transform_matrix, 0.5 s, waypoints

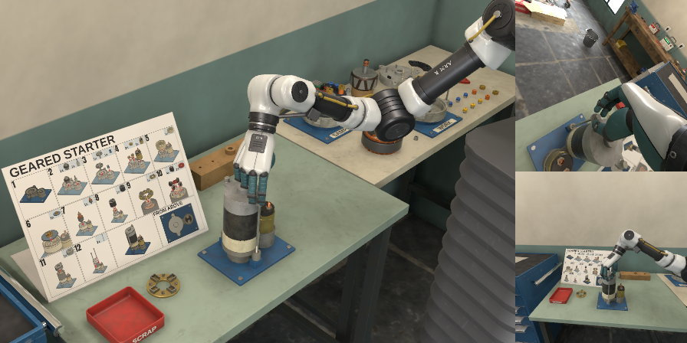R 526 -309 205, 0 0 -100, 69 73 0, 13, tips 15 33 124, 24 62 125, 6 61 125, -10 41 59, -22 41 53. Base. Camera 1203 754 1107, -44 -70 -56, -86 50 5
matrix: -0.728 0.686 0.000 0.526 0.686 0.728 0.001 -0.309 0.001 0.001 -1.000 0.205; gripper: 0.013; thumb: 0.015 0.033 0.124; index: 0.024 0.062 0.125; middle: 0.006 0.061 0.125; ring: -0.010 0.041 0.059; little: -0.022 0.041 0.053
base: 0.000 0.000 0.000

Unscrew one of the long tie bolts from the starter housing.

matrix: 0.218 0.976 -0.004 0.525 0.976 -0.218 0.003 -0.306 0.002 -0.005 -1.000 0.206; gripper: 0.015; thumb: 0.015 0.033 0.125; middle: 0.007 0.062 0.125; ring: -0.010 0.040 0.065; little: -0.022 0.040 0.059
